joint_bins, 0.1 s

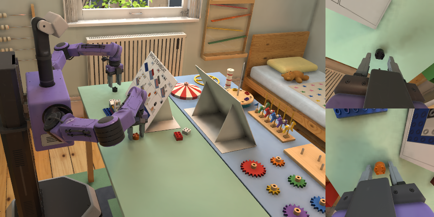R joints 128 57 61 124 -41 -100 -7, 409 -202 17, 0 0 -100, 99 14 0, 49. L joints 113 72 82 115 -35 -123 15, 439 306 49, 0 0 -100, -95 -32 0, 50. Torso joints 482. Base. Camera 6 -1394 889, 35 79 -50, 93 -37 6

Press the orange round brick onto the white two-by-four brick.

128 128 128 128 128 128 128 24 128 128 128 128 128 128 128 136 128 128 128 128
